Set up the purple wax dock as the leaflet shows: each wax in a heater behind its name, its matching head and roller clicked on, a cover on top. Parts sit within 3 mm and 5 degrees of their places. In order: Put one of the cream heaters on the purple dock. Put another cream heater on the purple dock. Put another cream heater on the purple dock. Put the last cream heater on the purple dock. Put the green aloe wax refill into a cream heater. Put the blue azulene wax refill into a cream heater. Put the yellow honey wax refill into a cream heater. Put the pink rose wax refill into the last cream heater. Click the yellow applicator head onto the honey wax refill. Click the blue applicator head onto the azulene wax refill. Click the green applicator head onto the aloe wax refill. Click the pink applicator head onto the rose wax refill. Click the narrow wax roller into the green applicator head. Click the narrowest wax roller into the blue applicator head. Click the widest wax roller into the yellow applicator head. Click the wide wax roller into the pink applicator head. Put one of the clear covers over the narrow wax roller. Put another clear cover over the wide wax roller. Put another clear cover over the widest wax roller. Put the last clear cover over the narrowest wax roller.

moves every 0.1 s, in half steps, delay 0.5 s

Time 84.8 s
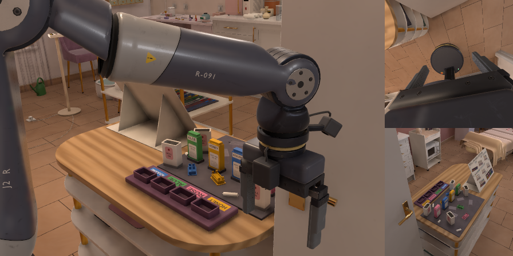C521 R528590376500600500565500424110e452500352

hold
B502502501
B506509502
B512518504
R499500504 B518526507
B523534509
B527541510
B531547511
B534551513
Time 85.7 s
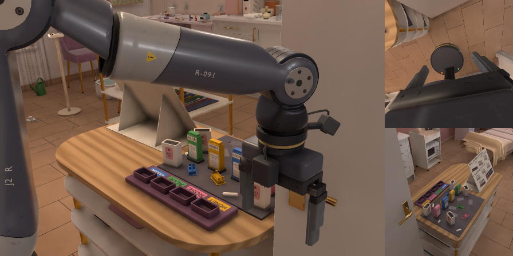C521 R527590380500600500565500424110e452500357

B536554514
B536555514
B536555513
B535553513
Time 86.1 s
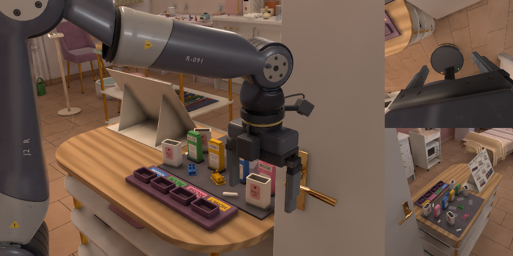C521 R523590405500600500568500426110e449500379

B533549513
B531546512
B528541510
B522534508
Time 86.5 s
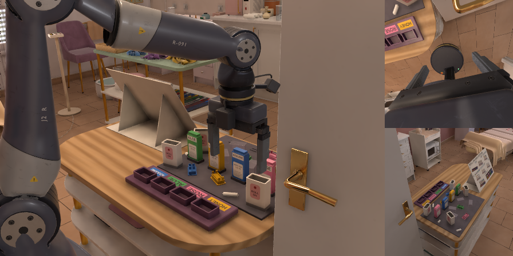C521 R516591438500600500571500429110e443500409

B517527507
B512517505
B506508502
hold
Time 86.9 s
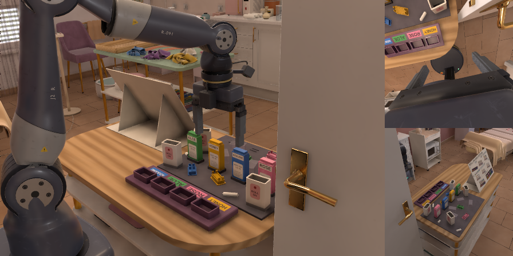C521 R509591466500600500573500432110e437500434

hold
hold
hold
R490494516498508502460
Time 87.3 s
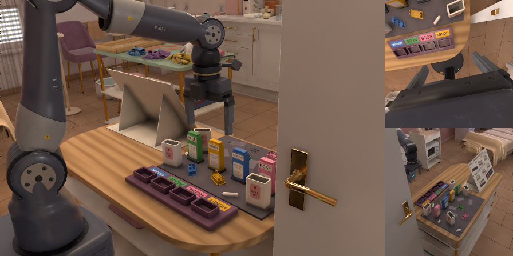C521 R506591478500600500574500433110e434500444

R481490533499518504460
R474484553499526506460
R466480566497532509460
R463480573498536511461
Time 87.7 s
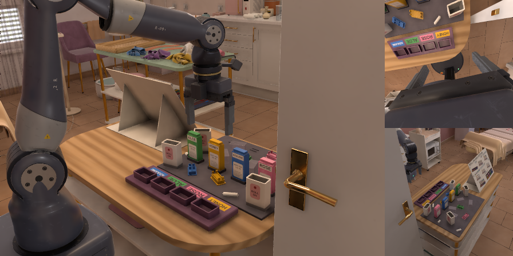C521 R506591477500600500574500433110e434500444

R465482572500536510500
R467482572500536512500
R469482574502536512500
R471484575502536510500
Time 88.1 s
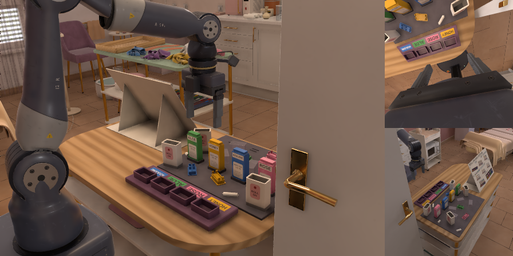C521 R501587488495600498560502420081e435501447

R472484577502536510500
R474486579504536510500
R476488577504536510500
R478488578506536511500
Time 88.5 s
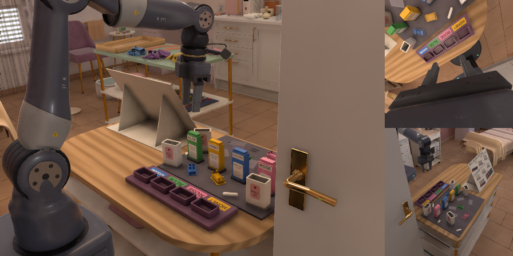C521 R493584505487599500536505407051e437503453

R480490580506536509500
R482490580506536509500
R483492582507536509500
R487494581507536509500
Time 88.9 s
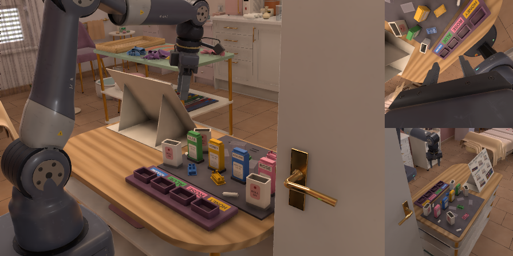C521 R488580522481598506508508401051e440505460

R490492580507536507500
R491494582507536507500
R493496582509536507500
R494498580509536507500
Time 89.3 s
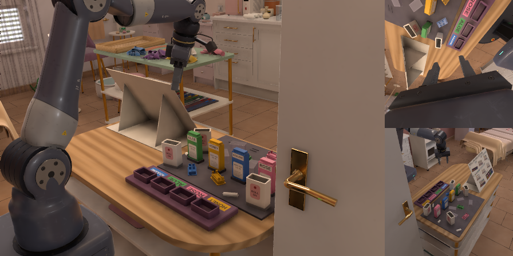C521 R484579541477596516480511403051e442509468

R496496580509536507500
R500498579509536505500
R501500581511536504500
R503500583511536504500
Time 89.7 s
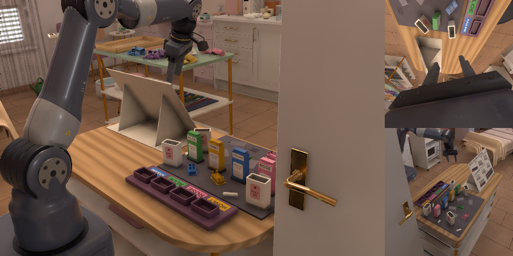C521 R482578559477594527453514413051e444513476

R505500580511538502500
R505500580511536502500
R505500580511536502500
R508502578510536500500
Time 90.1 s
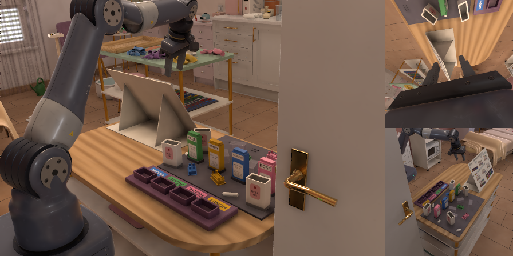C521 R481578578482591538431516430051e446519484

R506500574510536500500
R505500560510530498500
R505500542508520499500
R503498520504510499500
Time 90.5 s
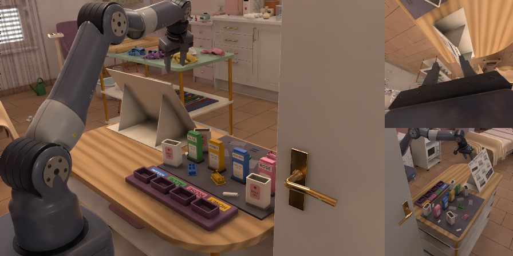C521 R482578596492587548414518453051e446527493

hold
hold
hold
hold
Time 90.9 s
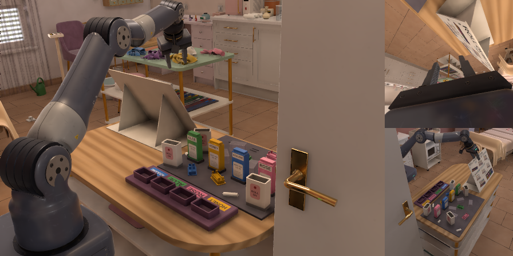C521 R483579610503584554406520474051e445535502

hold
R501496494
hold
hold
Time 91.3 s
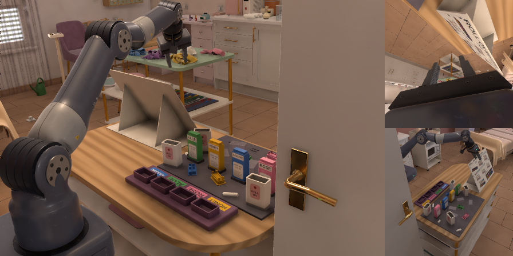C521 R483579611504584554405521475051e445536502

hold
R498502474496494501500
R497510446492488499500
R497514417486482498500
R494520400482476499500
R495524389480474499500
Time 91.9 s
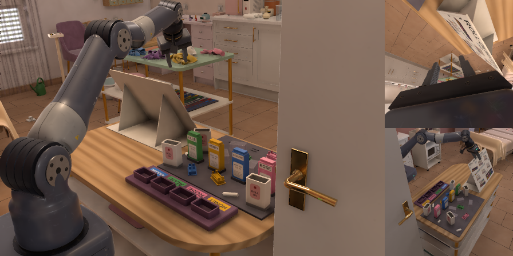C521 R484579610504584554405521475051e445536502

R494526388477474498500
R495532391477474496500
R492542396477474496500
R491560406477474496500
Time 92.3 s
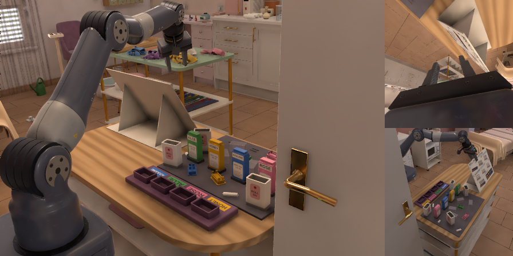C521 R483582597499588547409519464051e444525492

R490576423479474493500
R487590443478476491500
R486596464478476491500
R486602478478476491500
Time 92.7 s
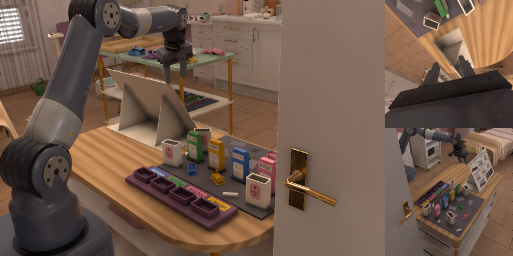C521 R482589574494595532418514444051e442516482

R488598488480478491500
R489578492485482492500
R493554495491488495500
R495526497495494497500
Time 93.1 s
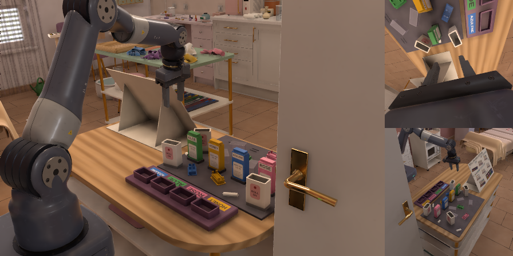C521 R479606559495599515431507428051e442517483

R497506496
hold
hold
hold
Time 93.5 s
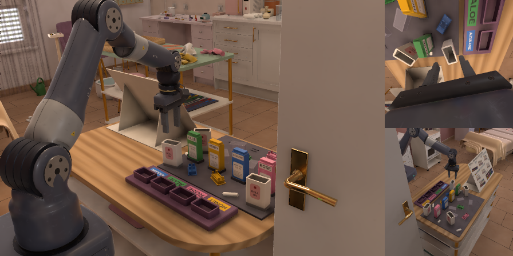C521 R477626557499600501444501417051e443524492

hold
hold
R500512500
R498526500
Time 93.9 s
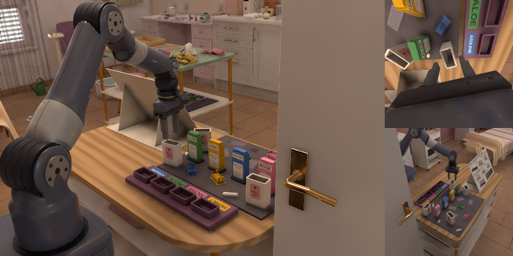C521 R476628557500600500445500417051e443524492

R498538500
R498542500
R500538498
R500528498
R499516496
hold
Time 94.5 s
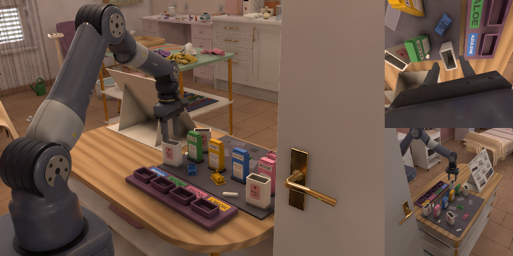C521 R476633557500600500445500417051e444527494

hold
R500498498500500500460
R500498498500500500460
R500498498500500500460
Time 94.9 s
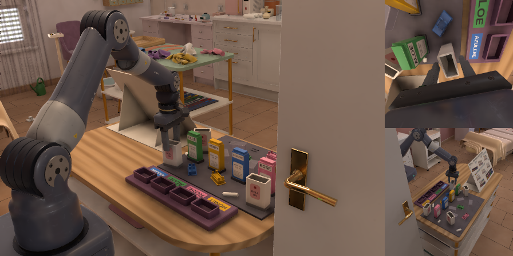C521 R476640557500600500445500417051e445530497

R500498498502500500460
hold
R502498498500500500500
R500496498
R497480492500502500500
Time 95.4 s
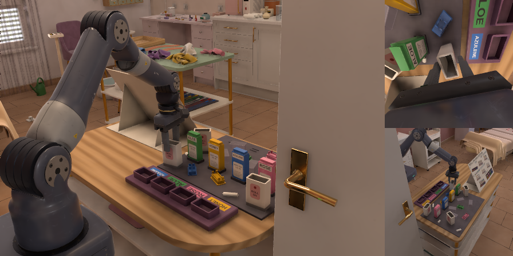C521 R476640557500600500445500417036e445530497

R490460485500504500500
R477444471500508500500
R463440455500512500500
R452456441500516500500
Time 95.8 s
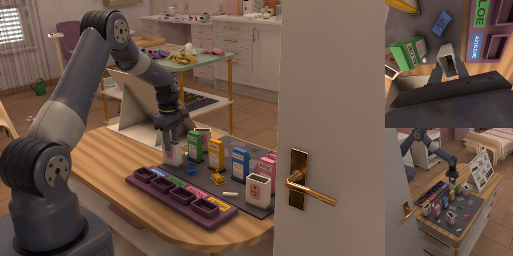C521 R476640557500600500445500417034e445530497

R442480430500518502500
R440498428500520502500
R442504428500520500500
R457508444500514500500
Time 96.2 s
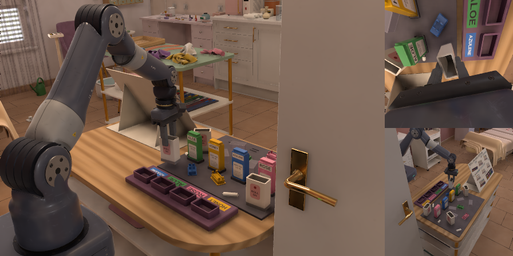C521 R472631553500600500441500419034e441521489

R472508464500508500500
R485504482498506500500
hold
hold
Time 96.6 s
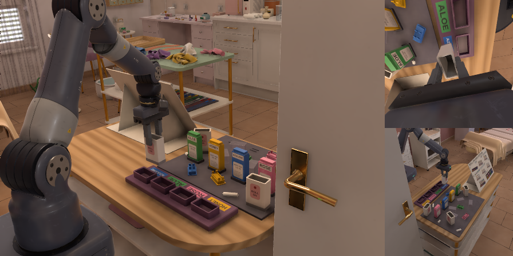C521 R460628538500600501430501429034e433511479

hold
hold
hold
hold
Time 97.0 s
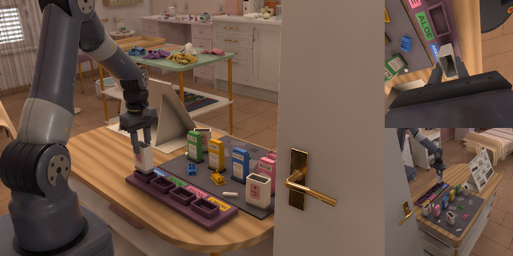C521 R454629532500600500426500433034e431510477

R500500500
hold
hold
hold
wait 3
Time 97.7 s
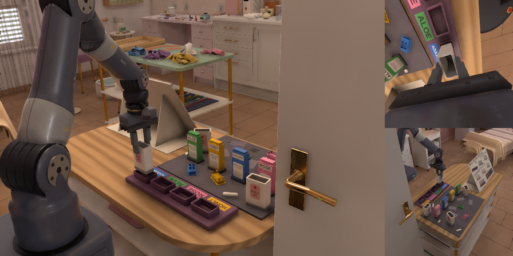C521 R454630532500600500426500433034e431510477

R502508498
R502516498500498500500
R502522498
R502522498
R500524498
R500522498
R500512498
hold
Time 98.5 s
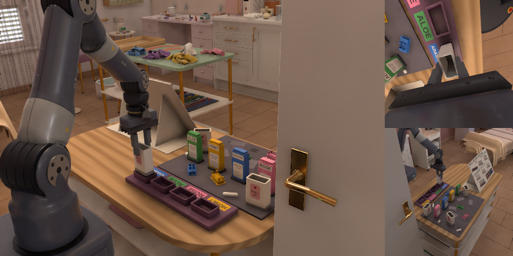C521 R454632532500600500426500432034e432511479

hold
R500504498502500500515
hold
hold
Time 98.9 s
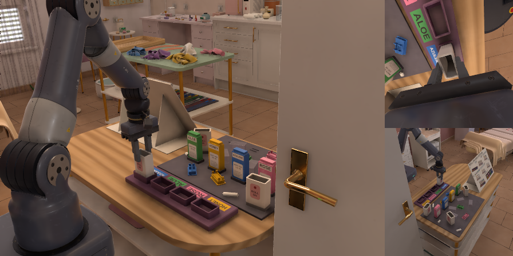C521 R454637532500600500426500432034e433513482

hold
R502484498
R502462498
R513440492
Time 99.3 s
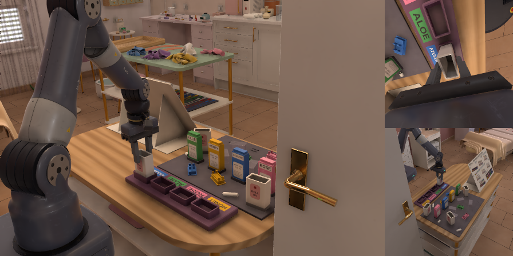C521 R454638532500600500426500432048e433513482

R533424481
R558436469500498500500
R580468457500496500500
R593496451498496500500
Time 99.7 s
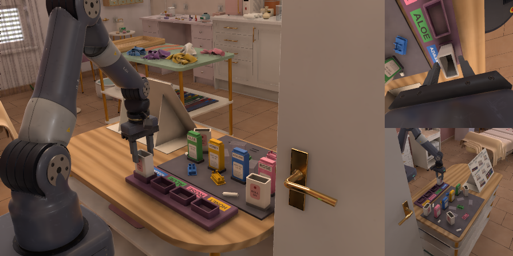C521 R455634532500600500426501432049e433512479

R595508448498496500500
R597512448500496500500
R595512450
R595514450500496498500
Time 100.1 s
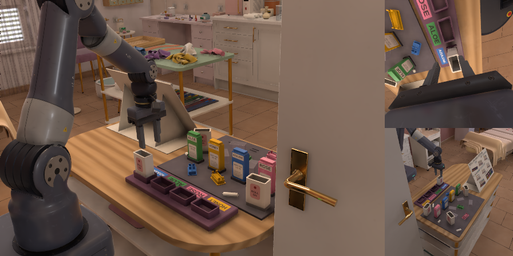C521 R466622526500600501427501431049e434507470

R595514450
R597514448500496498500
R595512450500496500500
R593512451500496500500
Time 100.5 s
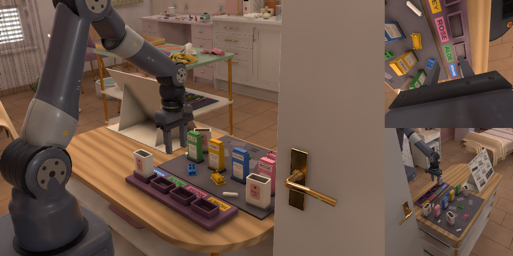C521 R488624515499600501429500430049e444509467

R593512451500496498500
R593512451500496498500
R591512451
R580512457500498498500
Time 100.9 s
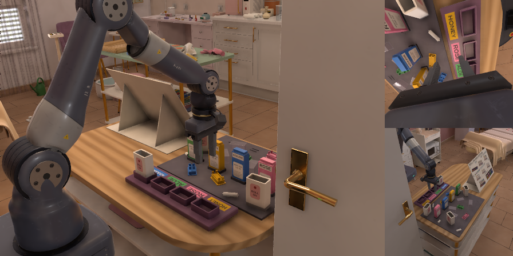C521 R509627504499600501431500427049e456514465

R560508468
R537504480500498498500
R515502492
hold
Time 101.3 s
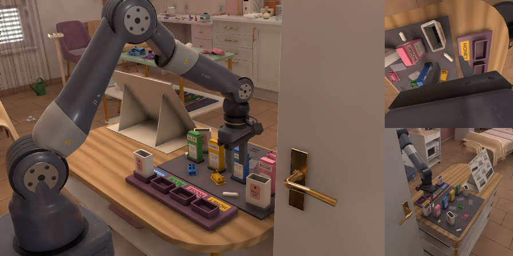C521 R530630493499600501433500426049e469522462

hold
hold
R498498498
hold
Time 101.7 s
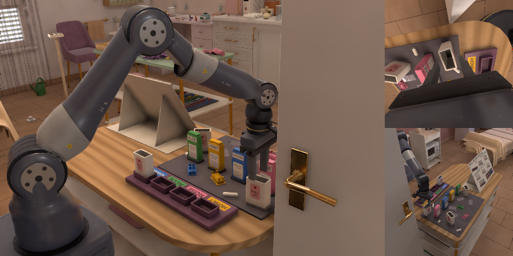C521 R539632489500600501434500425049e474526460

R496498499
R496498501
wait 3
R498514500500498500500
R498532502
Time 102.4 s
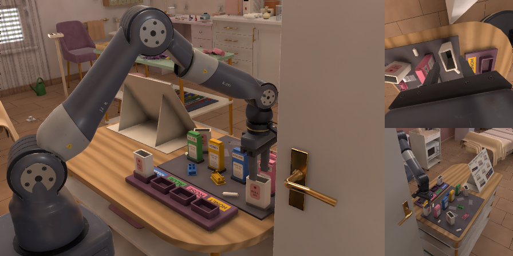C521 R539632489500600500434500425049e474525460

R498538502
R500532500
R500518498
hold
R498498500
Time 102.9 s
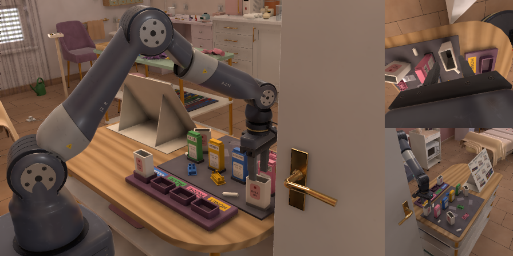C521 R539634489500600500435500424049e475527461

R498498500500500500460
R498498498500500500460
R500498498500500500460
R500498498500500500466
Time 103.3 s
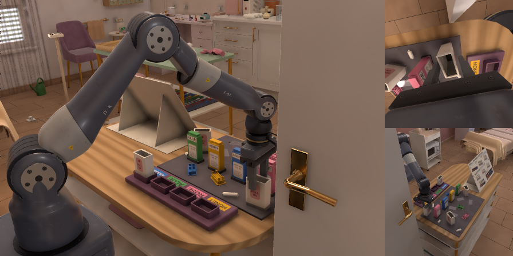C521 R539640489500600500435500424049e477529462

R498496498
R489478498
R477458494500502500500
R452446489500504500500
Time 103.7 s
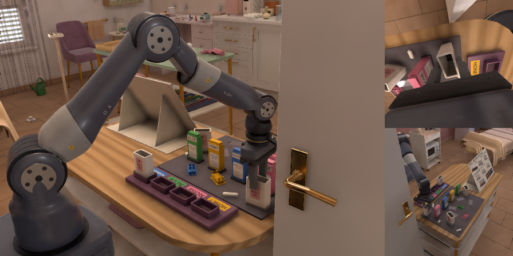C521 R539640489500600500435500424034e477529462

R428446483500506500500
R412462480500508500500
R404482479500510500500
R397494478500510502500
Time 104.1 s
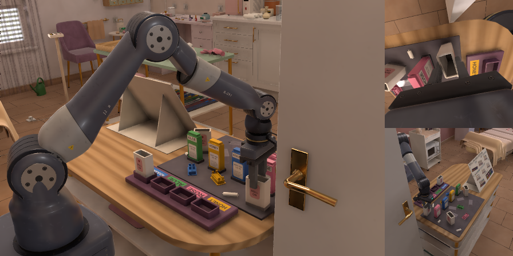C521 R538637489500600500435500424034e474526461

R401500477500510502500
R424506482500508500500
R449508488
R475506494498502502500
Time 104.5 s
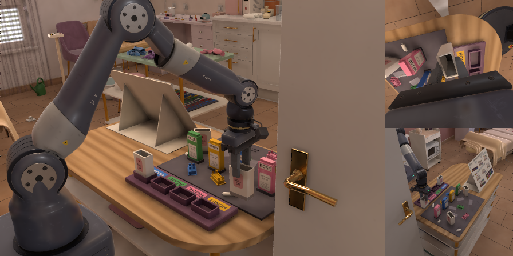C521 R522628486501600500431501428034e460514457

hold
hold
hold
R498498498
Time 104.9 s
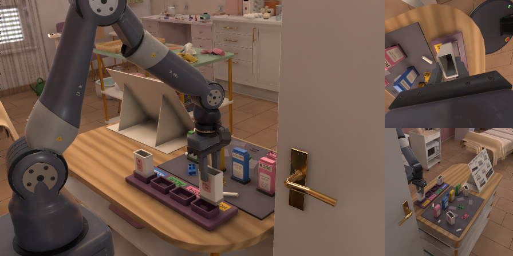C521 R503629481501600500426501432034e450508454

hold
hold
hold
hold
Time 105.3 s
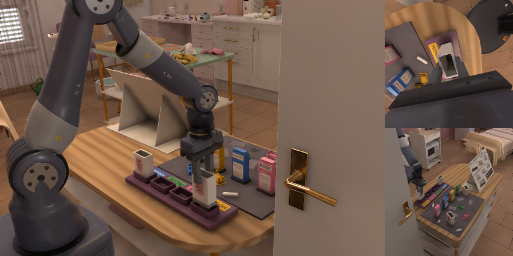C521 R501629481500600500426500433034e451508454

hold
hold
hold
R500500500
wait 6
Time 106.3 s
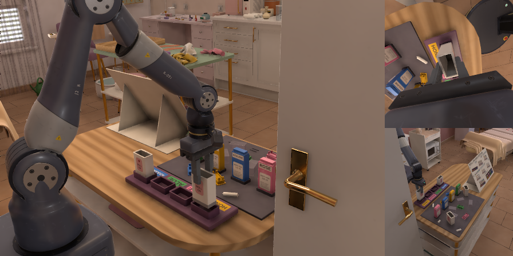C521 R501629481500600500426500433034e451508454

R500506500
R500516502
R500522502
R500524500
R500524498
R500522498
R500514498
hold
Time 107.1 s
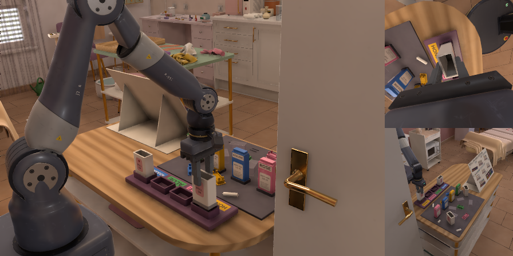C521 R501632482500600500426500433034e453509456

hold
R498504500500500500515
hold
hold
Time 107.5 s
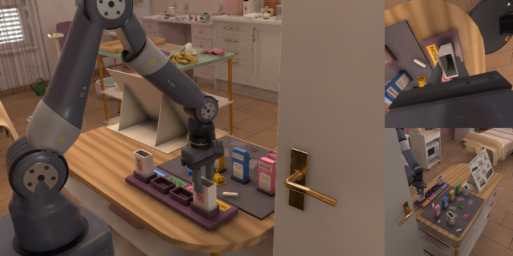C521 R501637481500600500426499433034e456511457

R500498498
R500486498
R500466498
R507442503500496498500
